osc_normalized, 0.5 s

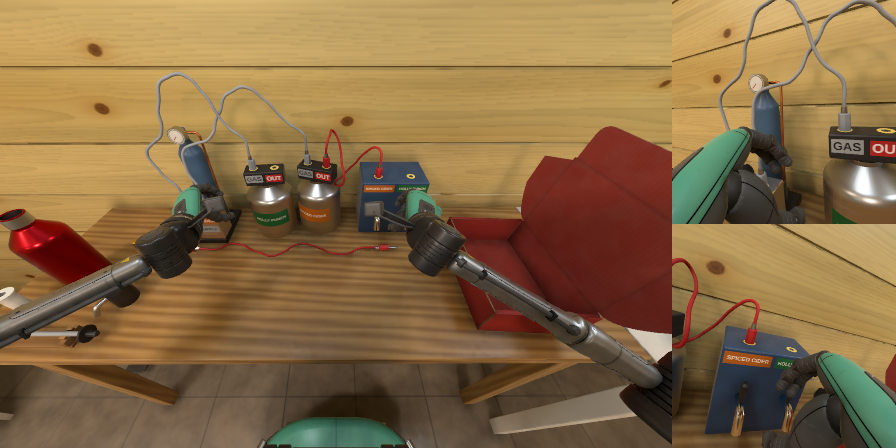R 530 -146 168, 55 15 -82, 78 -45 44, 46, tips 15 16 124, 24 77 125, 6 78 125, -10 40 66, -22 39 60. L 560 279 175, 71 -20 -68, -63 -61 -48, 46, tips 15 -17 124, 24 -77 126, 6 -77 125, -10 -40 66, -22 -39 59. Base. Head 0 38. Camera 130 0 524, 72 0 -69, 0 -100 0

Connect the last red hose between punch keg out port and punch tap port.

[0.013, 0.019, -0.234, -0.298, 0.077, 0.263, 0.05, 0.000, 0.000, 0.000, 0.000, 0.000, 0.000, 0.000, 0.000, 0.000, 0.000, 0.000, 0.000, 0.000, 0.000, 0.000, -0.158, 0.596, -0.215, 0.425, 0.100, -0.290, 0.04, 0.000, 0.000, 0.000, 0.000, 0.000, 0.000, 0.000, 0.000, 0.000, 0.000, 0.000, 0.000, 0.000, 0.000, 0.000, 0.000, 0.000, 0.000, 0.000, 0.000]
